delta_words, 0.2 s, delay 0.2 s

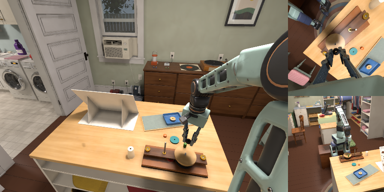R 215 509 436, 0 100 0, -79 0 62, 23. Base. Camera 685, 0 52 85, 100 0 0

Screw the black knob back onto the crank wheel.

R left 2 down 11 near 5 ccw 1 close 11 B500500500
